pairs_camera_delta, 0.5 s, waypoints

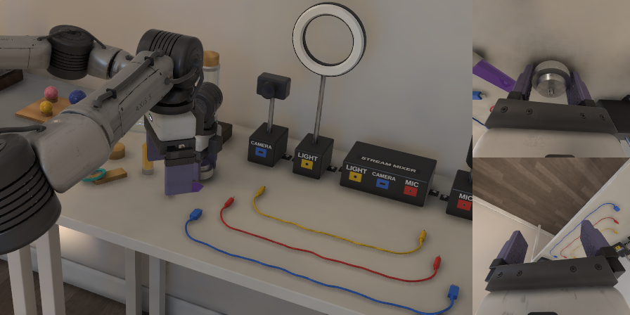R -101 16 1025, -6 88 48, -34 -47 82, 94. L -85 25 1633, -6 88 48, 50 -39 77, 58. Base. Camera 828, 6 -88 -48

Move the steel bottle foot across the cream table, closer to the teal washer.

R: position x=+0 y=+0 z=+0 | L: position x=-54 y=-15 z=-79 rotation rx=-1.0 ry=+10.4 rz=+5.8 grip=-10 | base forward=+0 left=+0 turn_left=+0.0
